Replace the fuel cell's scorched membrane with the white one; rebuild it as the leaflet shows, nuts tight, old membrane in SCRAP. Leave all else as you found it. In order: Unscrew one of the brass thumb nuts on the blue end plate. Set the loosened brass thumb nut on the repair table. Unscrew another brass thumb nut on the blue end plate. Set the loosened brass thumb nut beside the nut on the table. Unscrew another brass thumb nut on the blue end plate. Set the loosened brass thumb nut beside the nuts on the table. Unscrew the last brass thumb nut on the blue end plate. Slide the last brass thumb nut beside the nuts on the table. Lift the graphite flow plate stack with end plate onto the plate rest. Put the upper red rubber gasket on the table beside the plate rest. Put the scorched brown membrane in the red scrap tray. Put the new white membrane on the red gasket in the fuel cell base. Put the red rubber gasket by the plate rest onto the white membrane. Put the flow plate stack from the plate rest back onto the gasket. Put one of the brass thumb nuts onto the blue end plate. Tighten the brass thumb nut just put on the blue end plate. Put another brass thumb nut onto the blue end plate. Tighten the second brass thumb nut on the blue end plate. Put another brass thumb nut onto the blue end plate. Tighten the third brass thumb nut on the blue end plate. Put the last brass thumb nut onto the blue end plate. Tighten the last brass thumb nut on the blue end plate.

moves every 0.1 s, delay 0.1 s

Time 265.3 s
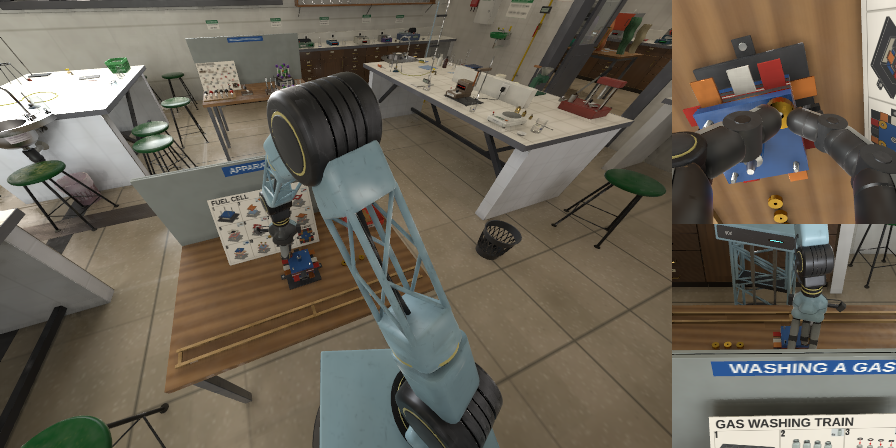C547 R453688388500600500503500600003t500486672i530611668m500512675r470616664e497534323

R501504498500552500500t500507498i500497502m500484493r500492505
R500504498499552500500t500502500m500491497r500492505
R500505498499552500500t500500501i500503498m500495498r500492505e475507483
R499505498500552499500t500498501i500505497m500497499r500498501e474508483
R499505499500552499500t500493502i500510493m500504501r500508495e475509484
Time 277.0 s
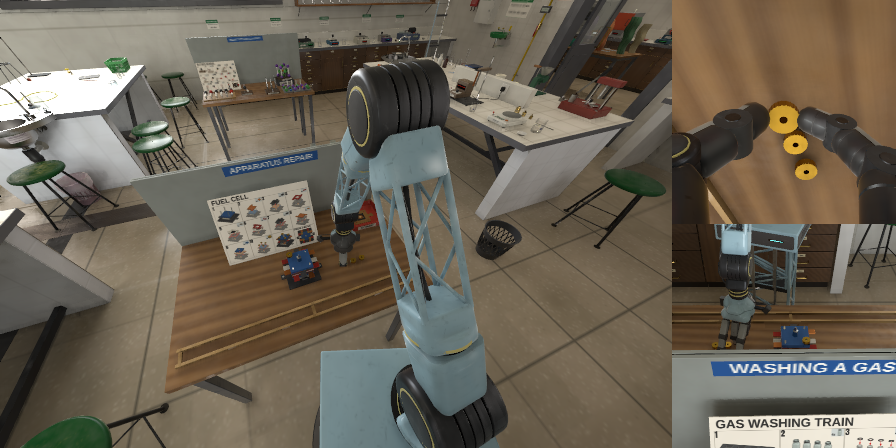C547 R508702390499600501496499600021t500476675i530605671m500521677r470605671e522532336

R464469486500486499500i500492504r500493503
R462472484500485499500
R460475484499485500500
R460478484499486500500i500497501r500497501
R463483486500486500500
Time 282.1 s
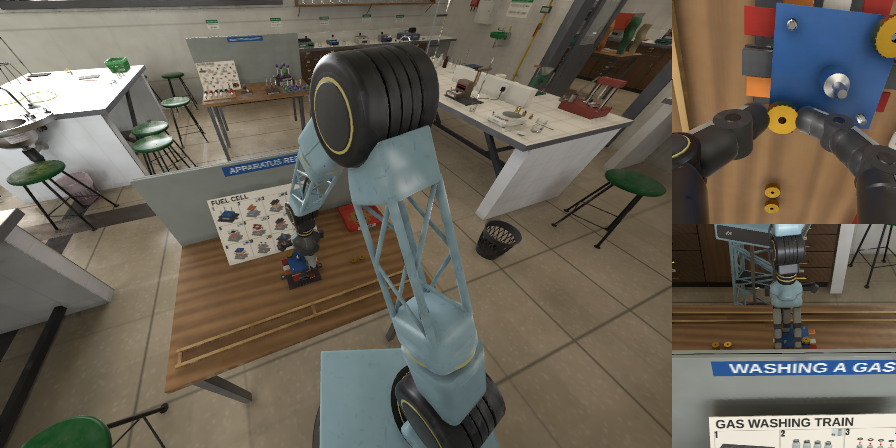C547 R475690378500600500470500595018t500477675i530621660m500518677r470620661e510526320

R500499500500555500500i500492506r500492506
R500499500500554500500t500519493i500492506m500473488r500492505
R500499500501554500500t500518493i500492505r500492505
R500499500500554500500t500516494i500493504m500476490r500493504
R500499500500553500500t500507498i500499500m500489496r500500501
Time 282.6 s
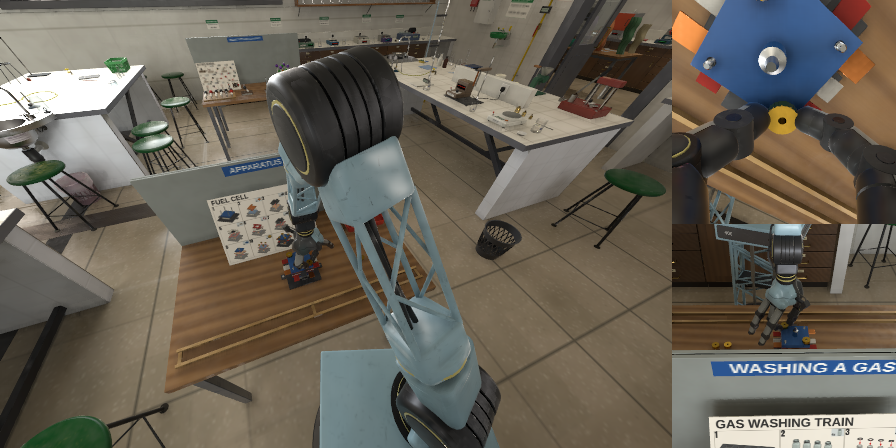C547 R476690378500600500565500576018t500477675i530610669m500518677r470608669e500527313

R500499501500551500500t500499500i500505497m500499500r500505497
R500499501500537500500m500501500
R500499501500516500500t500499500
R500500500500490500500m500500499
R500500499501466500500t500498499m500501499
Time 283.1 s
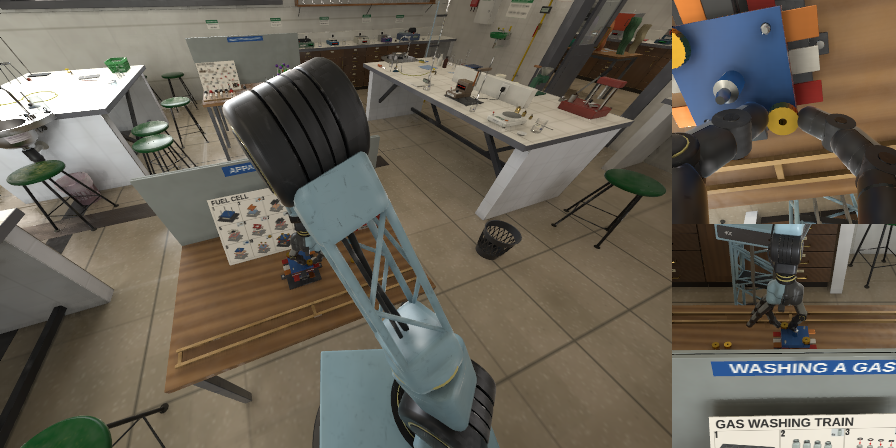C547 R476689378500600500599500512022t500475676i530612668m500521678r470611668e492529308

R500500500501451500500t500496499m500502499
R500499500500446500500t500497500m500502500
R500500500500446500500
R500500500500447500500i500504497m500503500r500504497
R500499500500447500500i500508493m500503500r500508494
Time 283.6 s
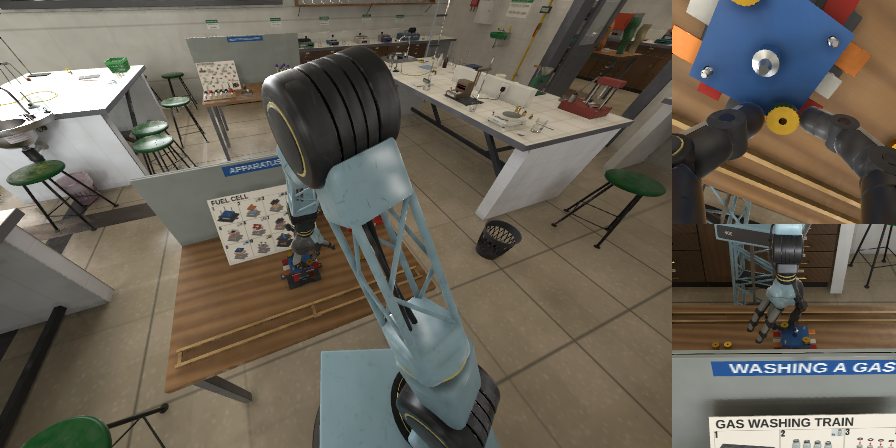C547 R475689378500600500558500582027t500472675i530612668m500523677r470612667e501527314

R500499500500446500500i500510492r500510492
R500500500500446500500t500502501i500510492m500497501r500510492
R500500500500447500500t500504501
R500500500500459500500t500504500i500503497
R501500500500481500500t500505500m500496500
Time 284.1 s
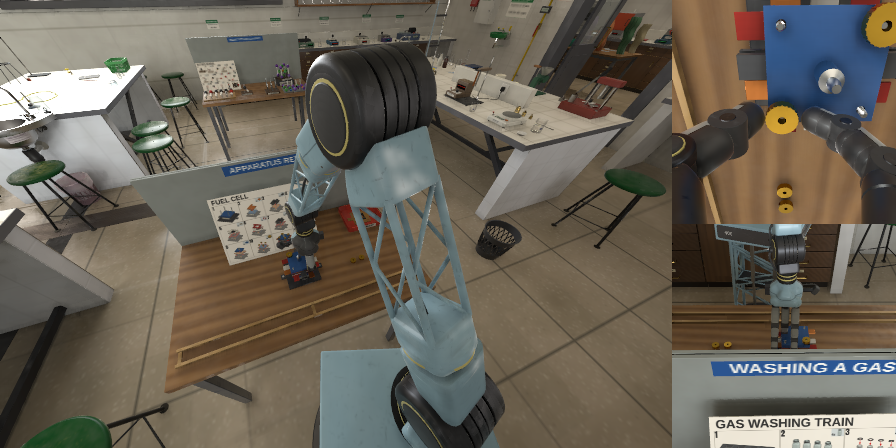C547 R475689378500600500462500592027t500473676i530624658m500523678r470623658e512526321

R500500500500508500500t500508497i500499501m500488496r500498502
R500500500499534500500t500517493i500498502m500474488r500493506
R500500500499550500500t500524489i500495504m500465482
R500499500500554500500t500521491i500492507m500469485r500492506e477501485
R500499500501554500500t500522491i500491507m500469485r500492506
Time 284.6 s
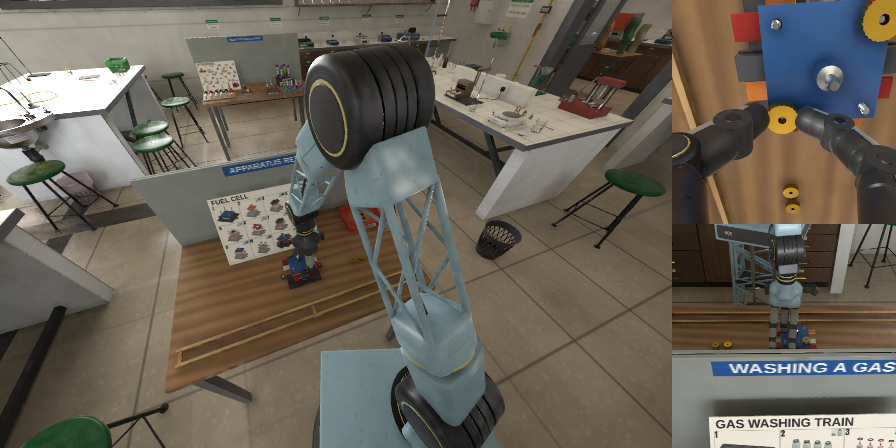C547 R475690378500600500476500597019t500476675i530621660m500519677r470621660e509526320

R500499500500554500500t500523490i500492506m500468484r500492506
R501499500500554500500t500523491r500492505
R501499500500554500500t500522491i500497502r500492505
R500499500500553500500t500511496i500499500m500483494r500498501
R500499500500552500500t500499500i500502499m500499500r500505497
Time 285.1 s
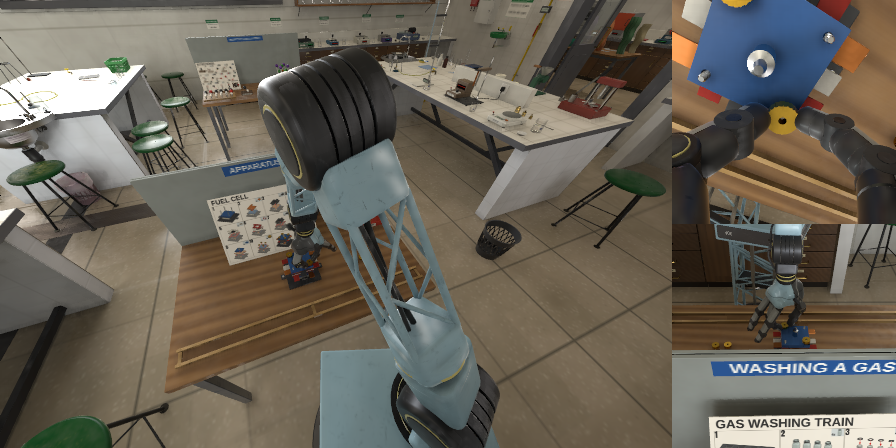C547 R476690378500600500577500564018t500477675i530609669m500518677r470608669e498527312

R500499500500541500500i500503498m500501500
R500499500500520500500t500499500i500501500
R501500500500495500500i500501500m500500499
R501500500501470500500t500499500
R500500500501454500500t500497500m500502500
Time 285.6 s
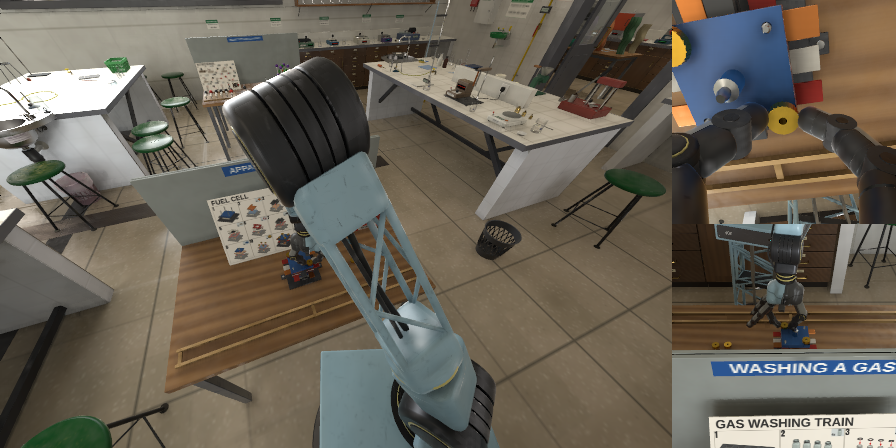C547 R476689378500600500598500517022t500475675i530611669m500521677r470612667e492529309

R500499500500447499500m500502500
R500500500500446499500t500497499
R500500500500446500500t500499500i500503498m500502500r500502498
R500499500500446500500i500508494m500502500r500507495
R500499500500446500500i500510492m500502501r500509493
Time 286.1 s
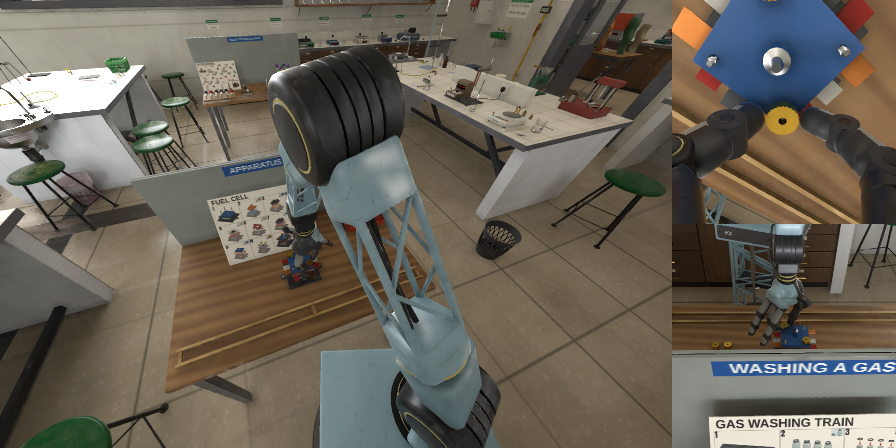C547 R476690378501600501553499585027t500472675i530611668m500523677r470612667e503527315

R500500500499447500500t500501501i500511491m500499501r500510492
R500500500499447500500t500504501m500497501
R500500500500455500500m500495500
R500500499500475500500t500505500
R500500500t500506498i500499500m500491497r500499500
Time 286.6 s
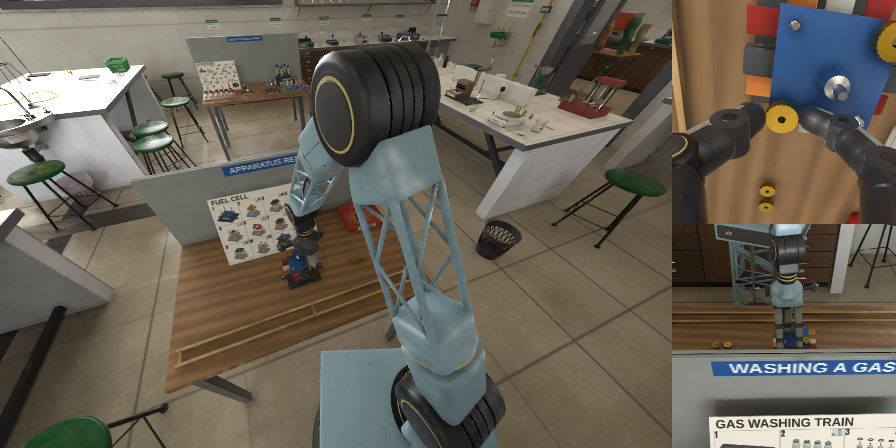C547 R475689378500600500451500587025t500474676i530624657m500522678r470624658e513526322

Rt500514494i500496503m500478491r500494505
Rt500521491i500492506m500468485r500493506
R500499500500509500500t500519492i500492506m500472487r500492506
R501499500500529500500t500520492i500492506m500471486r500492506
R501499500500547500500i500492506m500472487r500492506
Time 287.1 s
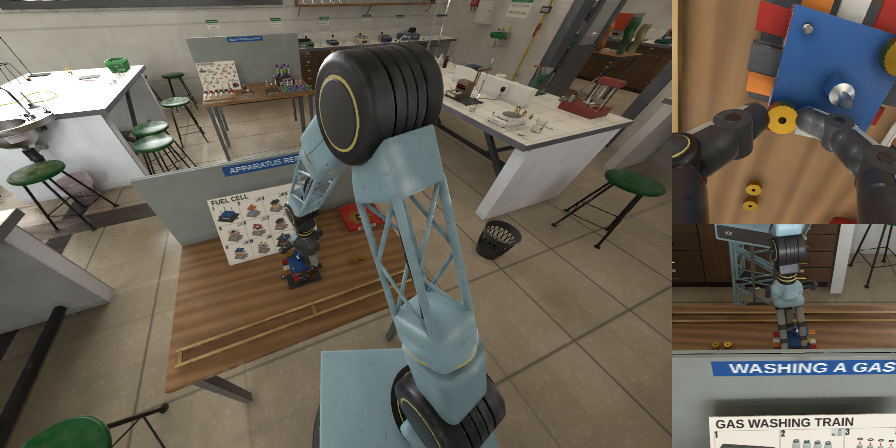C547 R475690378500600500450500586019t500476675i530618662m500519677r470618663e513526322

R501499500500554501500i500492505r500492505e478501485
R501499500500554500500t500519493i500492505r500492505
R500499500500554500500i500492505r500492505
R500499500500554500500i500492505m500473488r500492505
R501499500500553500500t500518493i500492505r500492504
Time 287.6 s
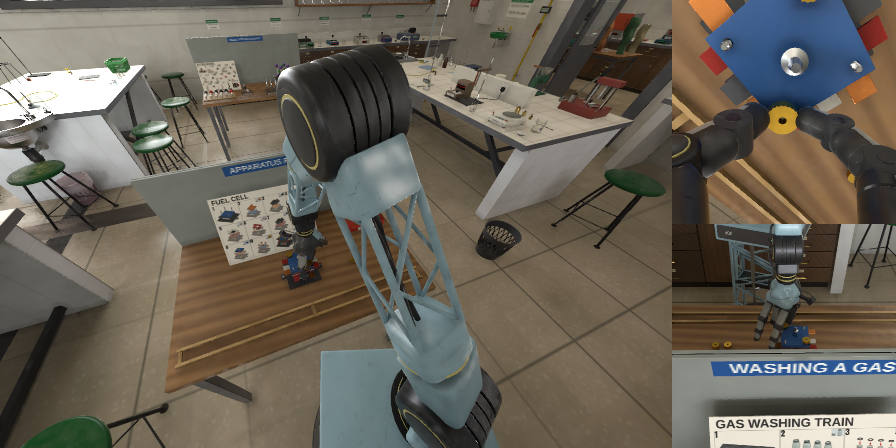C547 R476690378500600500541500591019t500477675i530606670m500519677r470606671e502527315

R500499500500552500500t500512496i500496502m500482493r500496502
R501499500500551500500t500503499i500503498m500496499r500503498
R501499500500546500500t500499500i500506497m500501500r500506497
R500499500500527500500i500505497
R500500501500503500500t500500499
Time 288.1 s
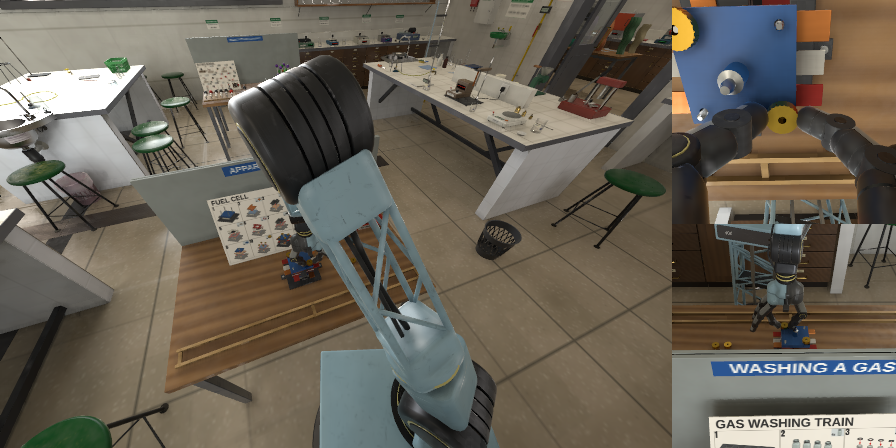C547 R476689378500600500598500520022t500475676i530603672m500520678r470602673e492529308

R501500500500477500500t500499499m500500499
R500500500500457500500t500497499m500502499
R500499500501448500500t500497500
R500500500500446500500i500505497m500504500r500505497
R500500499500446500500t500500501i500511493m500503501r500512492
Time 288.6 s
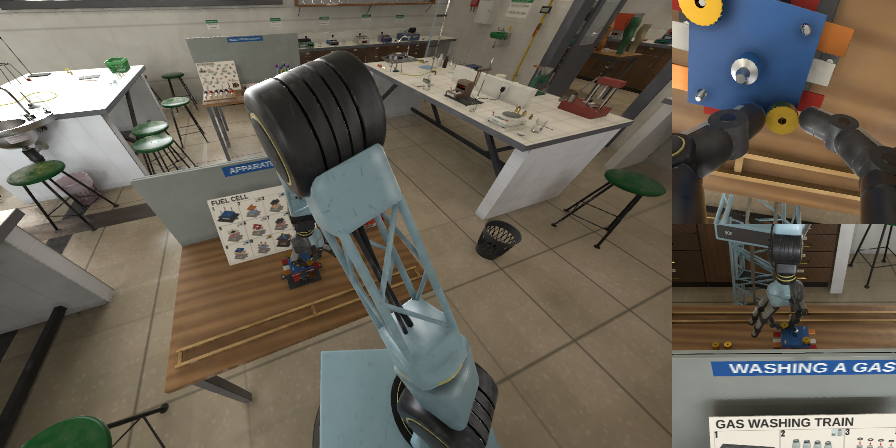C547 R476689378500600500580500561027t500473675i530605671m500523677r470605672e497527311

R500499500500446500500t500500501i500513491r500515489
R500499500500446500500i500512491r500514490
R500500500500447500500t500501500i500511492m500499500r500511492
R500500500500447500500t500505500m500495500
R500500500500450500500
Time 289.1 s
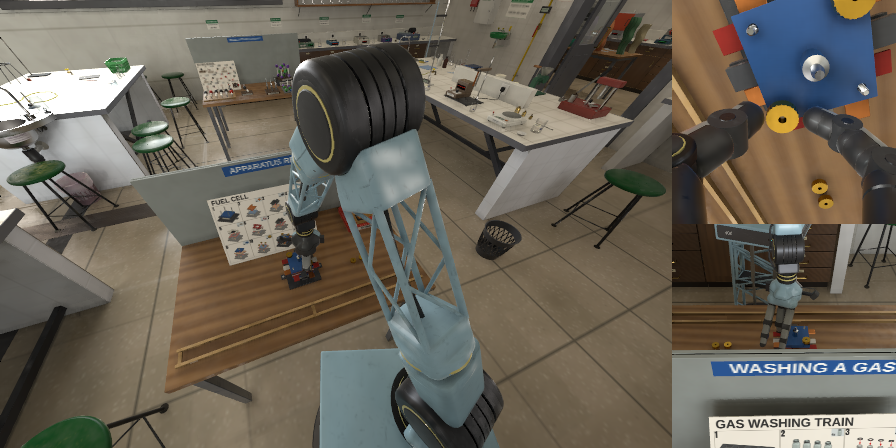C547 R475689378500600500491500600030t500472676i530621660m500525678r470622659e508526319

R500500500500469500500t500505500m500495500
R500500500500494500500t500508497i500498502m500488496r500498502
R500500500500522500500t500518492i500494505m500474488r500493506
R500500500499544500500i500493506
R500499500499553500500t500518493i500492506m500475489r500492506
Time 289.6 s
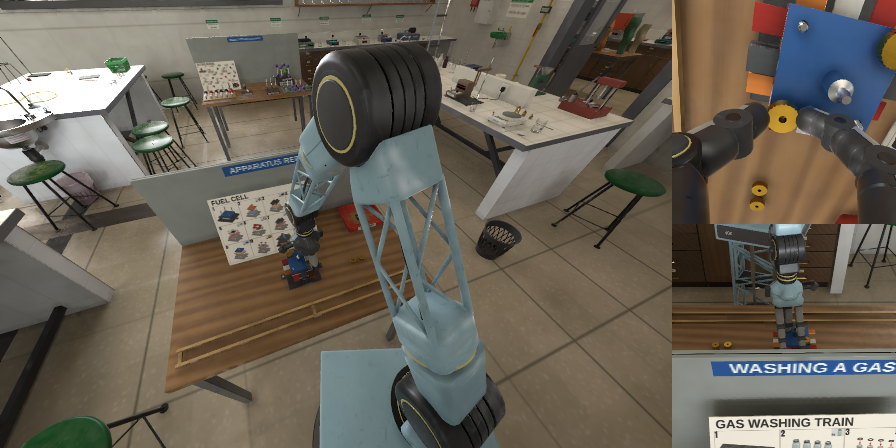C547 R475690378500600501458500591019t500477675i530623658m500519677r470623659e512526321

R500499500500554500500t500520492i500492506m500472487r500492506
R500499500501554500500t500522491i500492506m500469485r500492506
R500499500500554500500i500492505r500492505
R500499500500554500500i500492505r500492505
R500499501500554500500t500516494i500495503m500477490r500495503
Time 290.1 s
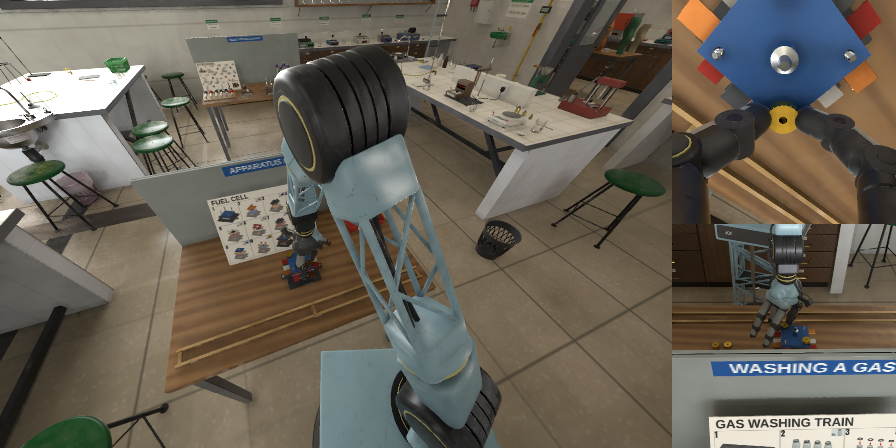C547 R476690378500600500545500589017t500478675i530612667m500519677r470612667e501527315

R501499501500553500500t500505498i500502499m500492497r500502499
R501499501500549500500t500499500i500505497m500500501r500505497e478505485
R500499501501531500500i500505497m500501500
R500499501501509500500m500501500
R501500500500482500500t500499500m500500499
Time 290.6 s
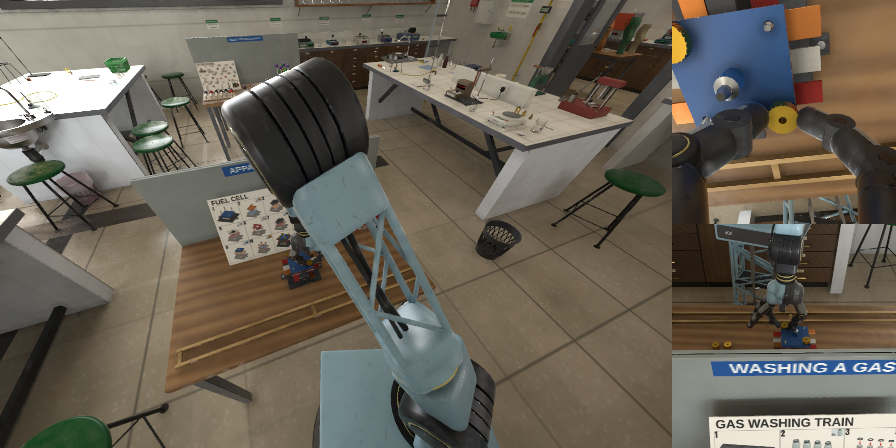C547 R476689378500600500599500514021t500476675i530611668m500521678r470610668e492529308

R501500500500460500500t500497499m500502499
R500500500500449500500
R500500499500446500500m500502500
R500500500500446500500t500499500m500501500
R500499500500446500500i500504497m500501501r500504497
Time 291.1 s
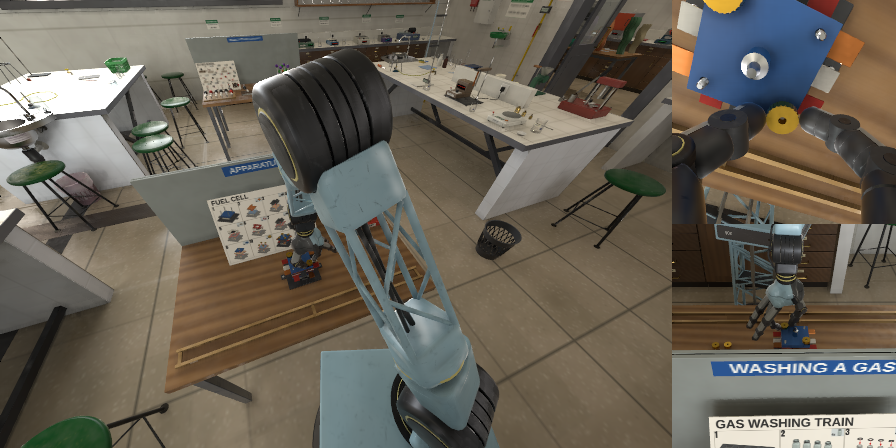C547 R475690378500600500576500565026t500473675i530612667m500523677r470611668e499527313

R500499500500446500500t500499501i500508494m500502501r500509493
R500500500500447500500t500498501i500512490r500513490
R500500500500447500500t500502501m500497501
R500500500500448500500t500504500m500496500r500506495
R500499500500465500500t500504500m500495500
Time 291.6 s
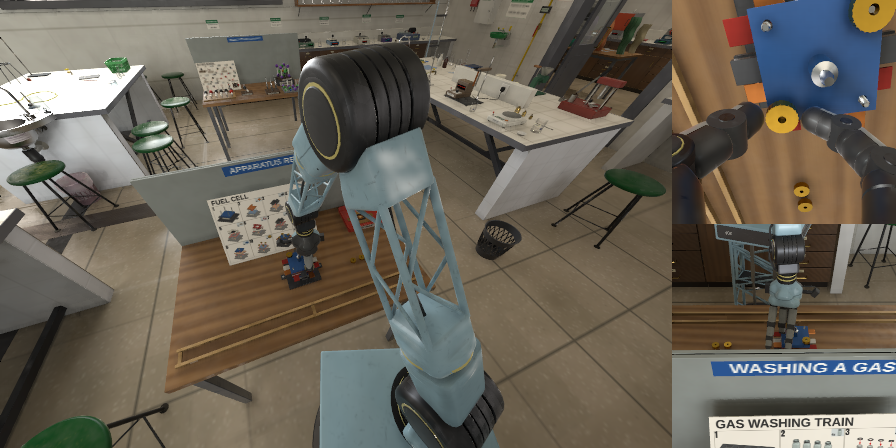C547 R475690378500600500475500597029t500472676i530622659m500524678r470623659e510526320

R500500500500488500500t500505500
R500500500500517500500t500509497i500498502m500485494r500499500
R500500500500540500500t500522491i500495505m500467484r500497503
R500500500500552500500t500529486i500493506m500457475r500493505
R500500499500555501500t500526488i500492506m500463480r500492506
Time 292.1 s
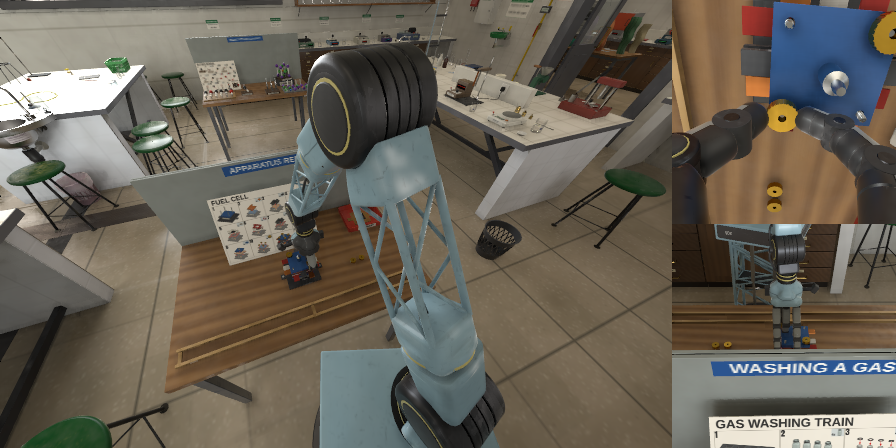C547 R475689378500600500463500593020t500475676i530624658m500519677r470621660e510526320

R500499499500555501500t500525489i500492506m500464481r500492506
R500499500500554500500t500523490i500492506m500466482r500492505
R500499500500554500500t500523491i500492505m500466483r500492505
R500499500500554500500t500519493i500494504m500471487r500494504
R500499500500554500500t500508497i500501500m500487495r500501500
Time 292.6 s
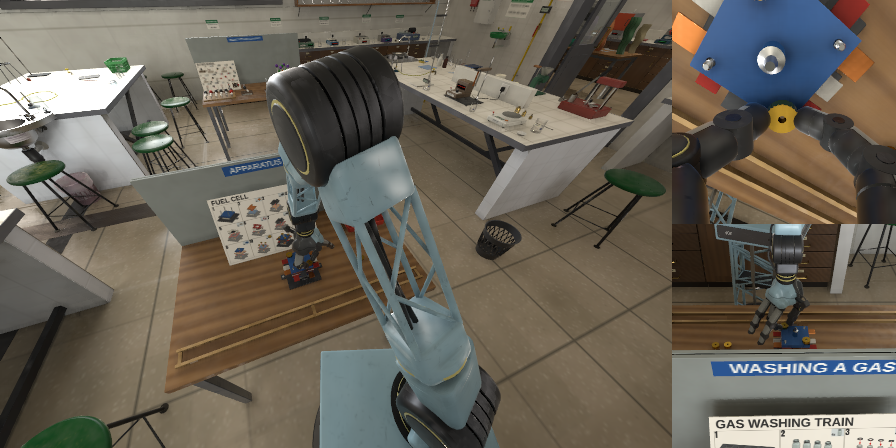C547 R476690378500600500566500575017t500477675i530611668m500518677r470608669e500527313

R500499501500552500500t500500499i500506496m500500501r500505497
R500499501500536500500t500499500m500501500e483505489
Ri500504497
R500500500500486500500t500499500i500503498m500500499
R500500500500463500500t500498500i500506496m500501499
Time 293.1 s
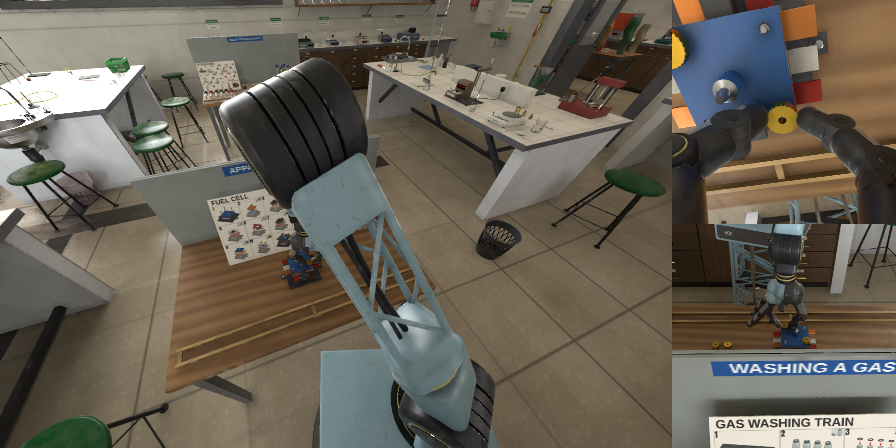C547 R476689378500600500599500512022t500475675i530610669m500520678r470611668e491529308

R500500500500451500500t500497500i500505496m500501499
R500500500500447500500m500501499
R500500499500446500500
R500499500500446500500t500500499m500501500r500501499
R500499500500446500500t500501500i500505496m500503501r500507495
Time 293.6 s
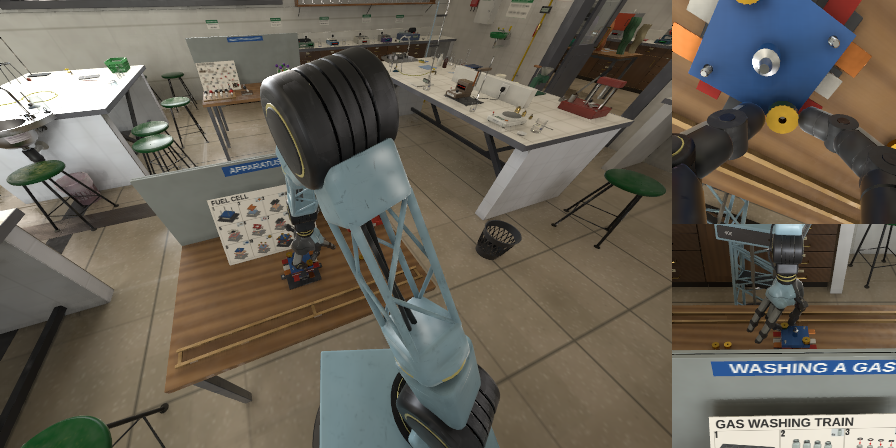C547 R476690378500600500556500583026t500472675i530615665m500522677r470612667e501527314

R500500500500446500500t500498501i500508493r500513490
R500500500500446500500t500502501i500509492m500499501
R500500500500447500500t500503501m500497501
R500500500500461500500t500504500
R500500500499482500500t500505500m500497500
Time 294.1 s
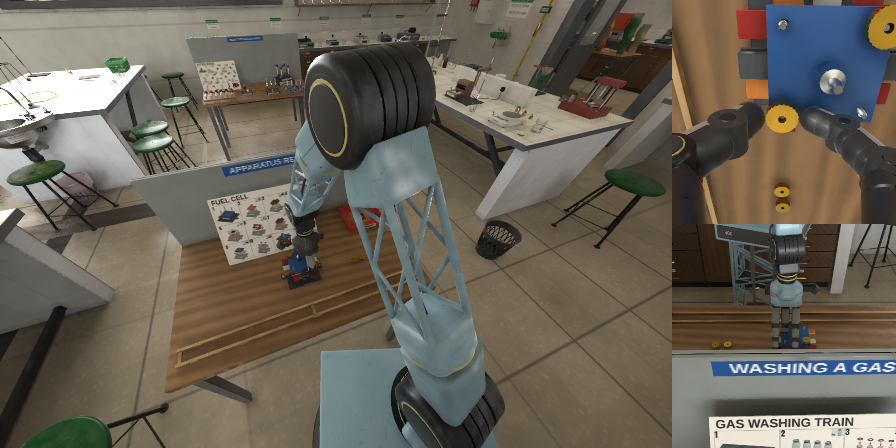C547 R475689378500600501460500592026t500473676i530620661m500523678r470623659e511526321

Rt500507498i500503497m500489496r500501499
Rt500519492i500500499m500471486r500498502
Rt500528486i500496503m500458476r500494505
R500500500500515500500t500526488i500494505m500463480r500491507
R501499500500536500500i500494504m500463481r500491507
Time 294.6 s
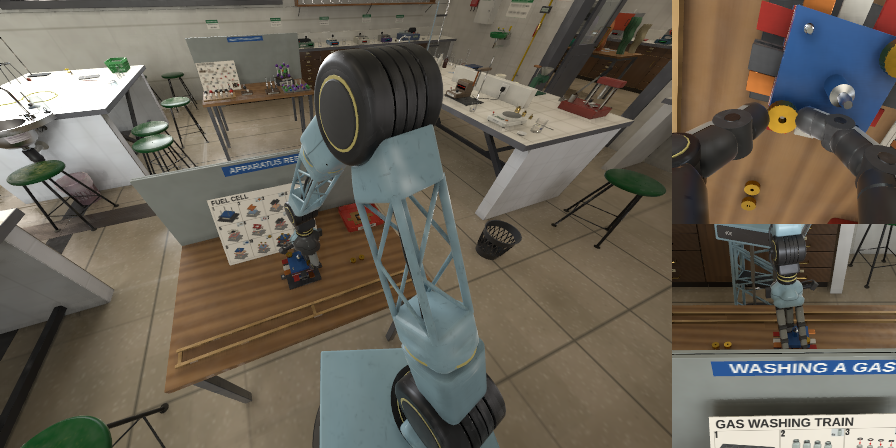C547 R475690378500600500446500584019t500476675i530617664m500519677r470620661e513526322

R501499500500550500500i500496503r500493505
R501499500500554500500i500497502
R501499500500555500500i500495503r500499501
R501499500500554500500i500497502
R500499500500553500500i500497502
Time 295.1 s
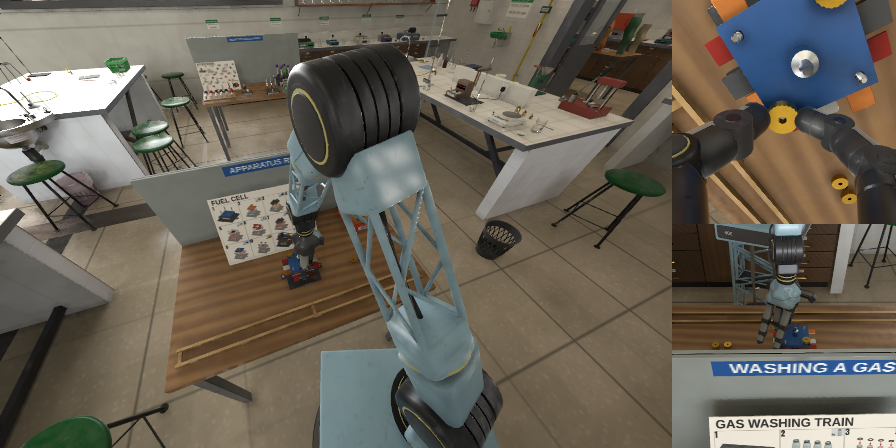C547 R476690378500600500528500596018t500477675i530609670m500519677r470607671e505526317

R500499500500552500500t500524490i500496502m500464482e477503484
R500499500500552500500t500513496i500498501m500481493r500499500
R501499500500552500500t500501500i500501499m500499500
R501499500500541500500t500499500m500500499
R500499500500520500500m500500499r500500501
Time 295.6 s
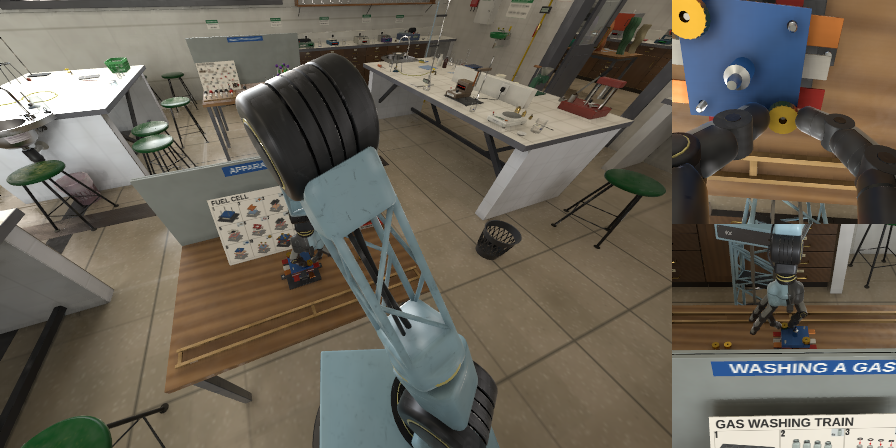C547 R476690378500600500595500530020t500476675i530605672m500519677r470607671e493529309

R500500500500495499500t500500499m500500499r500498502
R500500500501470499500t500499499
R500500500501453500500t500498500m500501500r500501500
R500499500500447500500t500498500
R500500500500446500500t500499500m500501500
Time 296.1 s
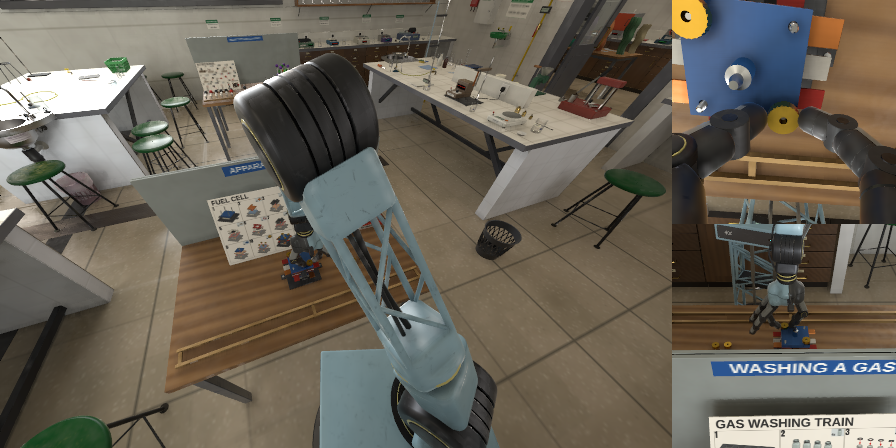C547 R476690378500600501587499549024t500474675i530607670m500521677r470606672e496528310

R500500500500446500500t500501500
R500499500500446500500
R500499500500447500500t500500501i500508495m500503500r500507495
R500500500500447500500t500500501i500518486m500499501r500519485
R500500500499446500500t500499501m500501501
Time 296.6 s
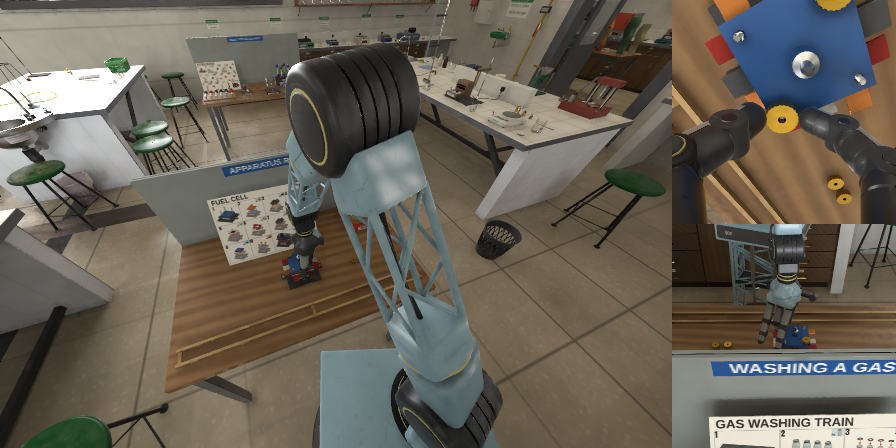C547 R475689378500600501505499600025t500474675i530609670m500523677r470606672e506526317

R500500500499455500500t500506498i500508493m500490497r500514489
R500500500500476500500t500519493i500501499m500472488r500504496
R500500499500502500500t500501500i500504496m500501501r500505495
R501499500500530500500t500508498i500504496m500490497r500502498
R501499500500548500500t500521492i500502498m500470486r500496503
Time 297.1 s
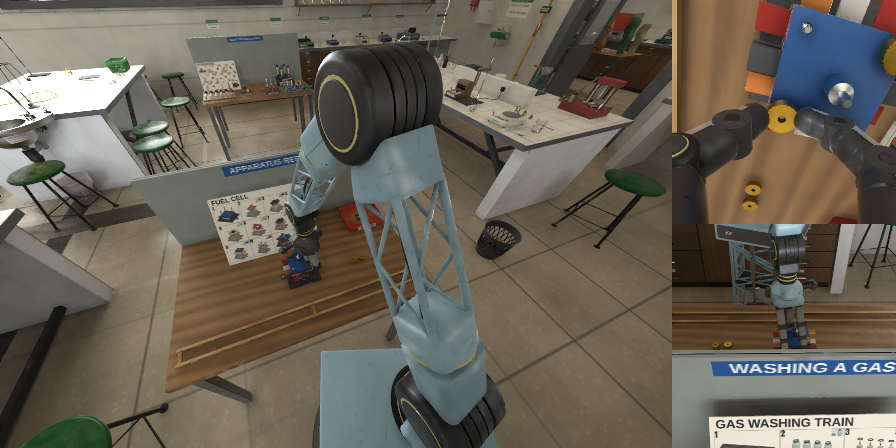C547 R475690378500600500450500586019t500476675i530619662m500518676r470621660e513526322

R500500500500554500500t500533484i500497502m500453471r500492506
R500500500500554500500t500530485i500495504m500457474
R500500500500554500500t500528487i500494504m500460477r500492506
R500500500500554500500t500525489i500497502m500464481r500492505
R500500500500554500500t500523491i500498501m500466483r500492505
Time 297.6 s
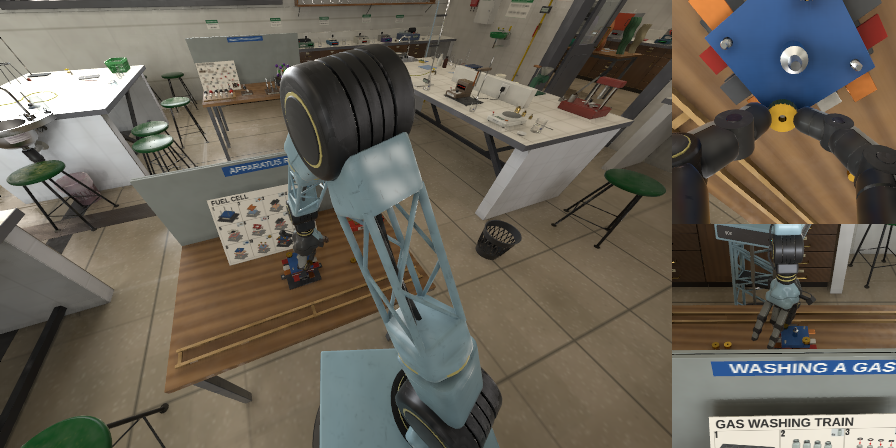C547 R476690378500600500532500595017t500478675i530612668m500518677r470615664e503527315

R500500501500554500500t500514495i500502499m500478491r500497502e476505485
R500500501501553500500t500503499m500496499r500504498
R500500501501545500500t500500499i500505497m500501500r500506496
R500500501500525500500
R500500501500500500500t500499500
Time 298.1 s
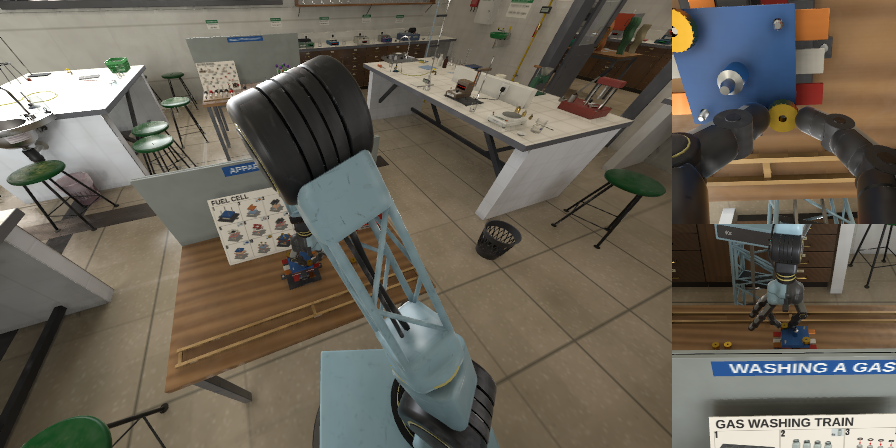C547 R476689378500600500598500519020t500476675i530608671m500520677r470612667e492529308

R500500500500474500500t500499500m500500499
R500500500501456500500t500497500m500502500
R500500501501448500500
R500500500500446500500m500501500
R500500500500446500500
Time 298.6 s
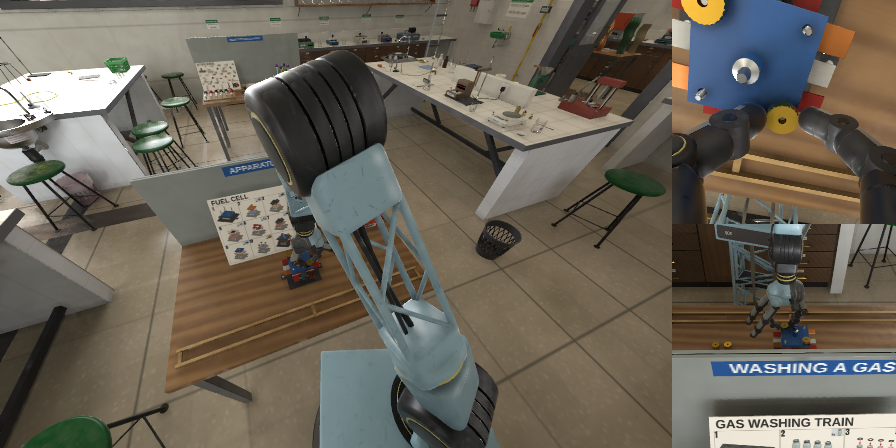C547 R476690378500600501578500562025t500473675i530610669m500522677r470614665e497527312

R500499500500446500500i500506496m500502500r500504498
R500499499500446500500t500500501i500509493m500503501r500507495
R500500500500447500500i500514489m500500501r500510493
R500500500500447500500t500503501m500497501
R500500500500452500500t500504500m500495500
